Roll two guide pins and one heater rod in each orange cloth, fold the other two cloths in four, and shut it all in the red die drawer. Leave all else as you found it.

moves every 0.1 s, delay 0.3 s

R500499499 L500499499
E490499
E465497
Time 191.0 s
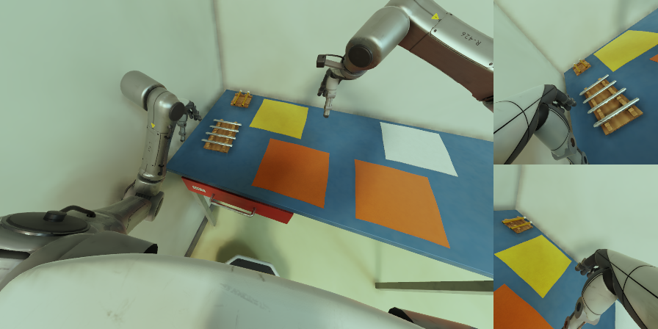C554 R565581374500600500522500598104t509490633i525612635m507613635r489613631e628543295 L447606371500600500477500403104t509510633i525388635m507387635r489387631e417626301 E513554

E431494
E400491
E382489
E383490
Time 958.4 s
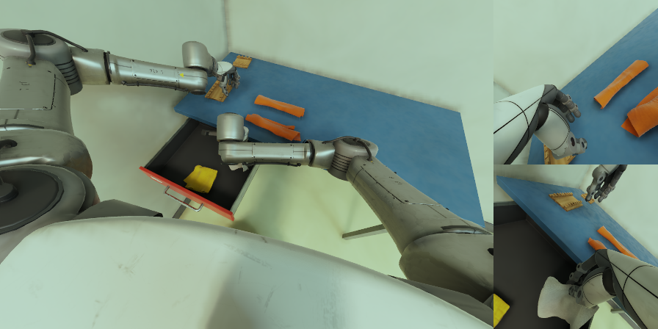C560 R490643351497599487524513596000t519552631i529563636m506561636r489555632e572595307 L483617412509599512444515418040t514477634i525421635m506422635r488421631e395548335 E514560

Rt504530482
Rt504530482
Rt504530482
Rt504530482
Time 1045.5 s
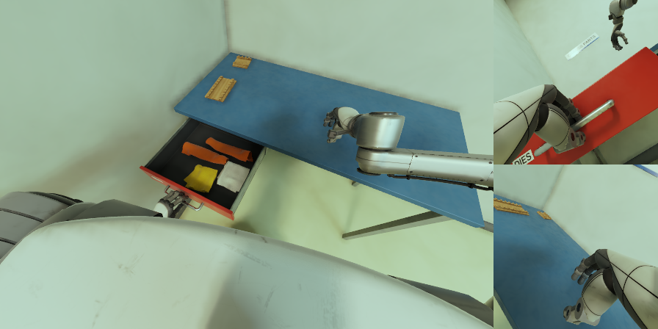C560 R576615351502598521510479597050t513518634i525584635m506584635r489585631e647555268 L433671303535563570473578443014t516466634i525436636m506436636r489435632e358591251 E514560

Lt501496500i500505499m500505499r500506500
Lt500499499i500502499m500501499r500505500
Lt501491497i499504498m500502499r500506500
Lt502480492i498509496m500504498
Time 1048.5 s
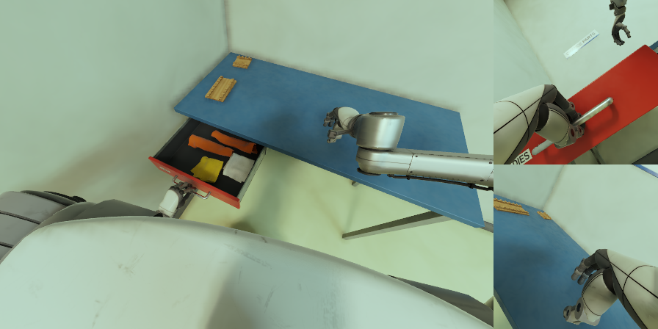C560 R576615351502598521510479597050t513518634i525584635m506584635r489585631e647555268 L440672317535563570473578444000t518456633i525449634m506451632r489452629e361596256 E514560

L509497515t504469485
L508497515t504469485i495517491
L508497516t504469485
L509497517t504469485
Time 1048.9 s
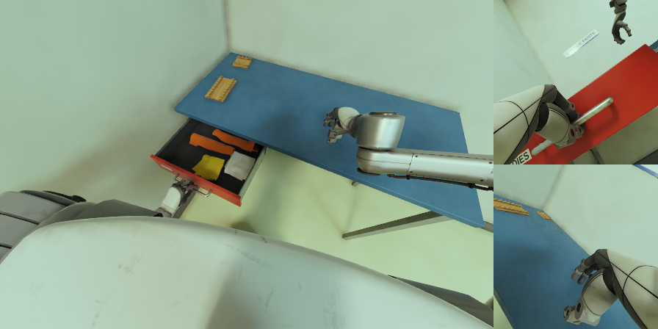C560 R576615351502598521510479597050t513518634i525584635m506584635r489585631e647555268 L442672320535563570473578444000t518456633i525449634m506451632r489453629e362597258 E514560

L510497518t504469485i496516492
L511497519t504469485
L511497521t504469485
L511497521t504469485m500505498
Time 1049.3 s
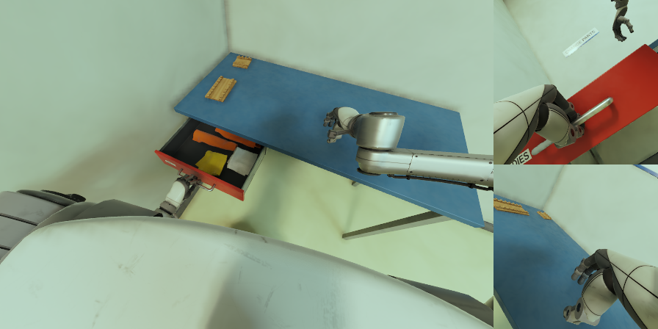C560 R576615351502598521510479597050t513518634i525584635m506584635r489585631e647555268 L445672327535563570473578444000t518456633i524448634m506451632r489453629e364599261 E514560

L512497522t504469485
L512497522t504469485
L512496523t504469485i494517492m500505497
L512496523t504469485
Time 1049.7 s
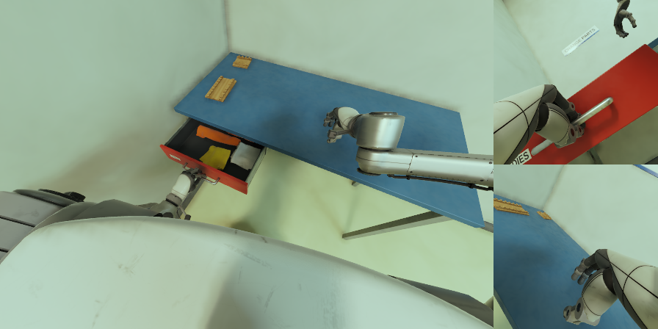C560 R576615351502598521510479597050t513518634i525584635m506584635r489585631e647555268 L449672335535563570473578444000t518456633i526448634m506450633r489453629e366602265 E514560

L513497523t504468484
L512497523t504468484i494518491m499505497
L512497522t505468484
L512497521t505468484
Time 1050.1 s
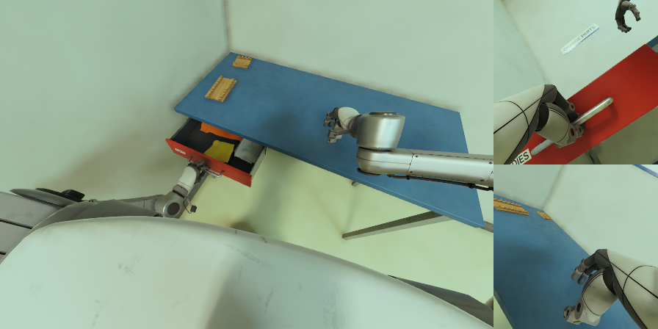C560 R576615351502598521510479597050t513518634i525584635m506584635r489585631e647555268 L454672345535563570473578444000t518456633i525448635m507451633r489453629e370605271 E514560

L511497521t505468484
L511497520t505468484
L510497518t505468484
L509497516t505468484
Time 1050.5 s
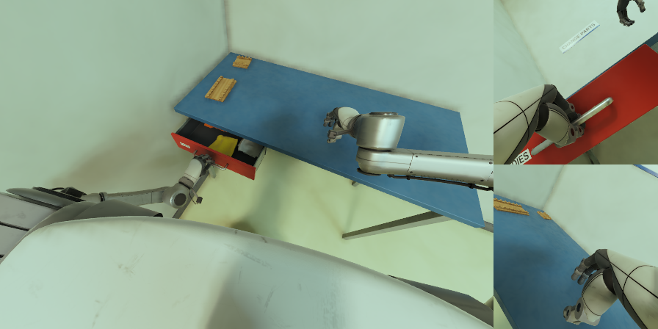C560 R576615351502598521510479597050t513518634i525584635m506584635r489585631e647555268 L458672353535563570473578444000t518456633i525448635m506451633r489453629e373607275 E514560

L509497515t505468484
L508497513t505468484i494519490
L507497512t505468484
L507497511t505468484
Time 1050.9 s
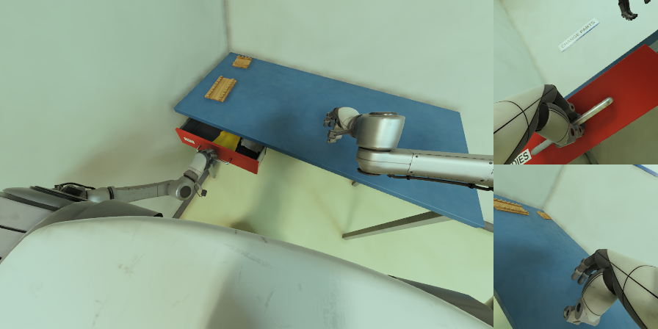C560 R576615350502598521510479597050t513518634i525584635m506584635r489585631e647555268 L461672361535563570473578444000t518456633i525448635m506451633r489453629e376609279 E514560

L507497511t505468484
L507497511t505468484
L506497510t506468484
L506497509t506468484
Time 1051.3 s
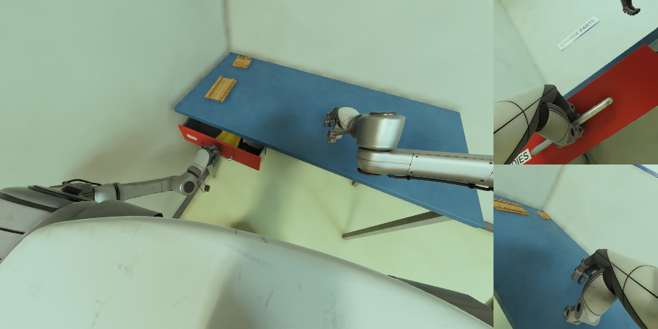C560 R576615350502598521510479597050t513518634i525584635m506584635r489585631e647555268 L464672366535563570473578444000t518456633i525448635m506451633r489453629e379611283 E514560

L506497509t506468484
L506497509t506468484
L505497508t506468484
L505497507t506468484
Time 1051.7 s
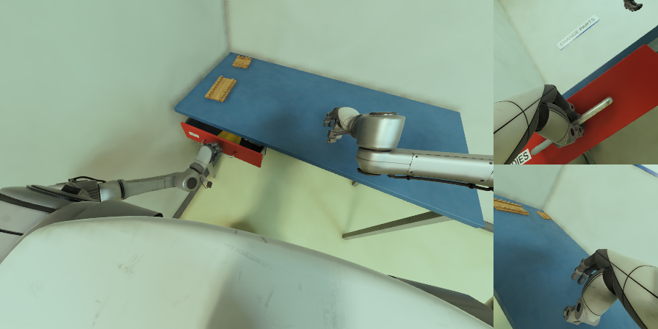C560 R576615350502598521510479597050t513518634i525584635m506584635r489585631e647555268 L466672370535563570473578444000t518456633i525448635m506451633r489453629e381612285 E514560

L505497506t506468484
L504497506t506468484
L504497505t506468484
Lt506468484
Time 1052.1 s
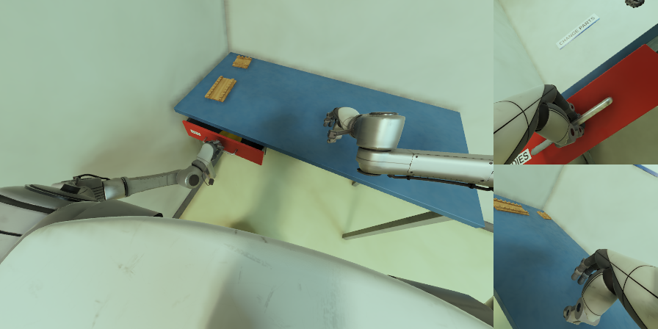C560 R576615350502598521510479597050t513518634i525584635m506584635r489585631e647555268 L467672373535563570473578444000t518456633i525448635m506451633r489453629e383612287 E514560

Lt506468484
Lt506468484
Lt506468484
Lt506468484
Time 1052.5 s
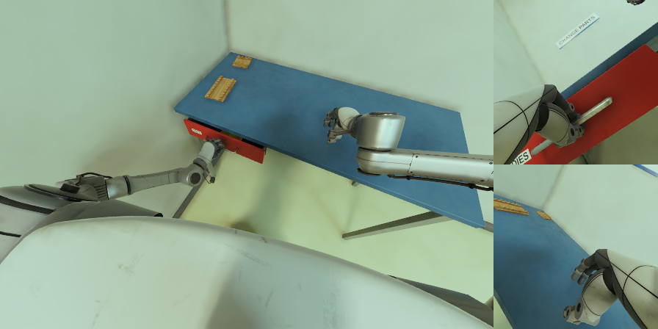C560 R576615350502598521510479597050t513518634i525584635m506584635r489585631e647555268 L468672375535563570473578444000t518456633i525448635m506451633r489453629e384613288 E514560

L502497502t506468484
L503497503
L504497504
L504497504
L503497504
L503497504
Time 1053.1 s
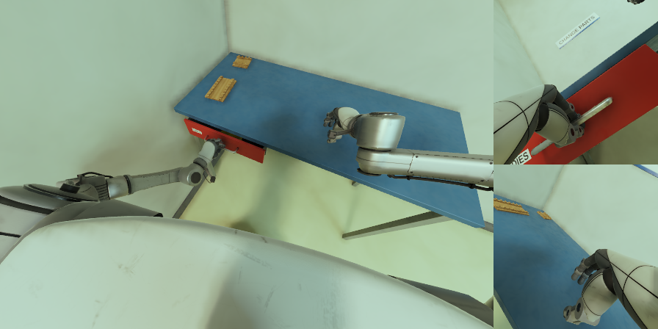C560 R576615350502598521510479597050t513518634i525584635m506584635r489585631e647555268 L469672376535563570473578444000t518456633i525448635m506451633r489453629e384613288 E514560

L504497504
L503497503
hold
hold
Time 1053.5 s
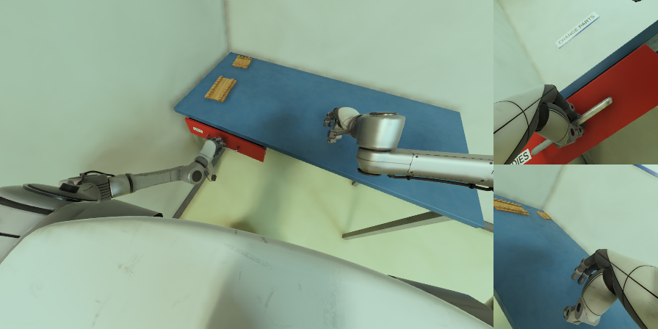C560 R576615350502598521510479597050t513518634i525584635m506584635r489585631e647555268 L470672378535563570473578444000t518456633i525448635m506451633r489453629e385613289 E514560

hold
L501497499i495520490
L502497500
L502497501
L502497501
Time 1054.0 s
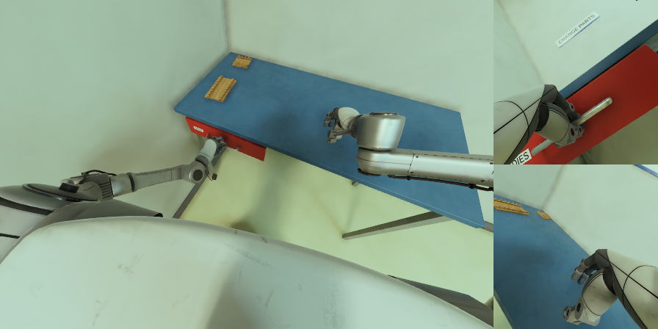C560 R576615350502598521510479597050t513518634i525584635m506584635r489585631e647555267 L470672379535563570473578444000t518456633i525448635m506451633r489453629e386613290 E514560

hold
hold
L502497502
L503497503
hold
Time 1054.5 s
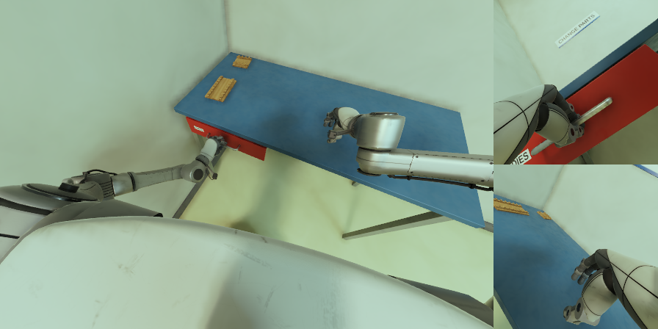C560 R576615350502598521510479597050t513518634i525584635m506584635r489585631e647555268 L471672380535563570473578444000t518456633i524448635m506451633r489453629e387613291 E514560

hold
hold
L501496500
L500496498t505475489i497515493m499504498
